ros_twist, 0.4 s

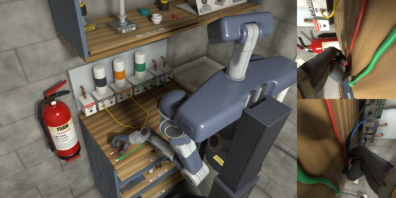R 432 -266 3, 8 -73 -68, 100 9 2, 0, tips 18 39 103, 19 64 106, 6 44 71, -10 40 63, -21 39 56. L 402 313 3, -4 73 -68, -100 -7 -1, 1, tips 18 -35 106, 18 -59 108, 6 -43 68, -10 -40 60, -21 -39 54. Base. Camera -330 622 1040, 62 -45 -65, -58 -82 1

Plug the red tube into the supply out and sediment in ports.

right_twist: {linear: {x: 0.000, y: 0.000, z: 0.000}, angular: {x: 0.00, y: 0.00, z: 0.00}}
right_gripper: {position: 0.000}
right_thumb: {thumb_x: 0.002, thumb_y: 0.004, thumb_z: 0.000}
right_index: {index_x: 0.000, index_y: -0.003, index_z: -0.001}
right_middle: {middle_x: 0.000, middle_y: 0.000, middle_z: -0.010}
right_ring: {ring_x: 0.000, ring_y: 0.000, ring_z: -0.007}
right_little: {little_x: -0.001, little_y: 0.001, little_z: -0.005}
left_twist: {linear: {x: 0.000, y: 0.000, z: 0.000}, angular: {x: 0.00, y: 0.00, z: 0.00}}
left_gripper: {position: 0.000}
left_thumb: {thumb_x: 0.000, thumb_y: 0.000, thumb_z: 0.000}
left_index: {index_x: 0.000, index_y: 0.000, index_z: 0.000}
left_middle: {middle_x: 0.000, middle_y: 0.000, middle_z: -0.007}
left_ring: {ring_x: 0.000, ring_y: -0.002, ring_z: -0.002}
left_little: {little_x: -0.001, little_y: -0.002, little_z: -0.005}
cmd_vel: {linear: {x: 0.000, y: 0.000}, angular: {z: 0.000}}
